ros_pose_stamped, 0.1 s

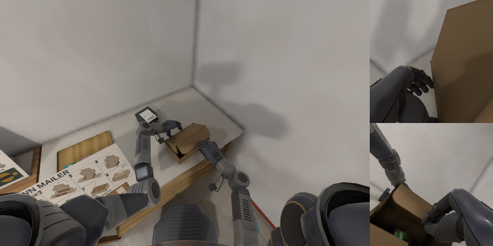R 423 -83 140, 64 44 -63, 52 36 78, 0, tips 15 43 124, 24 49 125, 6 50 125, -10 41 62, -21 40 56. L 580 43 59, 15 -31 -94, -60 73 -34, 56, tips 18 -11 124, 22 -83 125, 4 -82 125, -13 -83 121, -27 -85 109. Base. Camera 109 -2 726, 64 -2 -77, -3 -100 0
right_pose: {position: {x: 0.4230, y: -0.0833, z: 0.1396}, orientation: {x: 0.421, y: 0.798, z: 0.380, w: 0.201}}
right_gripper: {position: 0.0000}
right_thumb: {thumb_x: 0.0148, thumb_y: 0.0434, thumb_z: 0.1241}
right_index: {index_x: 0.0240, index_y: 0.0493, index_z: 0.1251}
right_middle: {middle_x: 0.0062, middle_y: 0.0499, middle_z: 0.1252}
right_ring: {ring_x: -0.0098, ring_y: 0.0412, ring_z: 0.0616}
right_little: {little_x: -0.0213, little_y: 0.0398, little_z: 0.0558}
left_pose: {position: {x: 0.5798, y: 0.0430, z: 0.0591}, orientation: {x: -0.325, y: 0.929, z: -0.174, w: 0.019}}
left_gripper: {position: 0.0559}
left_thumb: {thumb_x: 0.0181, thumb_y: -0.0114, thumb_z: 0.1243}
left_index: {index_x: 0.0224, index_y: -0.0825, index_z: 0.1253}
left_middle: {middle_x: 0.0036, middle_y: -0.0821, middle_z: 0.1251}
left_ring: {ring_x: -0.0128, ring_y: -0.0830, ring_z: 0.1214}
left_little: {little_x: -0.0275, little_y: -0.0849, little_z: 0.1087}
base: {forward: 0.0000, left: 0.0000, turn_left: 0.000}

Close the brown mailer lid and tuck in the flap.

right_pose: {position: {x: 0.4134, y: -0.0901, z: 0.1845}, orientation: {x: 0.434, y: 0.824, z: 0.321, w: 0.172}}
right_thumb: {thumb_x: 0.0164, thumb_y: 0.0550, thumb_z: 0.1200}
right_index: {index_x: 0.0223, index_y: 0.0442, index_z: 0.1230}
right_middle: {middle_x: 0.0057, middle_y: 0.0445, middle_z: 0.1225}
right_ring: {ring_x: -0.0097, ring_y: 0.0415, ring_z: 0.0611}
right_little: {little_x: -0.0210, little_y: 0.0404, little_z: 0.0556}
left_pose: {position: {x: 0.5801, y: 0.0432, z: 0.0589}, orientation: {x: -0.325, y: 0.929, z: -0.174, w: 0.020}}
left_gripper: {position: 0.0555}
left_thumb: {thumb_x: 0.0171, thumb_y: -0.0115, thumb_z: 0.1243}
left_index: {index_x: 0.0219, index_y: -0.0827, index_z: 0.1253}
left_middle: {middle_x: 0.0037, middle_y: -0.0822, middle_z: 0.1250}
left_ring: {ring_x: -0.0128, ring_y: -0.0832, ring_z: 0.1214}
base: {forward: -0.0001, left: 0.0000, turn_left: 0.000}
